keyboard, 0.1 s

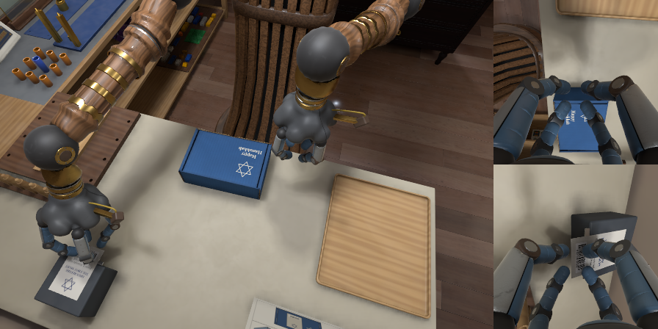R -394 670 146, -13 90 -42, -86 -31 -39, 35, tips 0 -28 179, 28 0 178, 0 28 178, -28 0 179. L 116 587 363, 0 100 0, 51 0 -86, 30, tips 0 25 179, 25 0 179, 0 -25 179, -24 0 179. Base. Camera 1555, -1 88 48, 100 2 0

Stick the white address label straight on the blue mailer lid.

R> s1 k4 j1 x2 thumb 0 2 0 middle 0 -1 0 ring 2 0 0
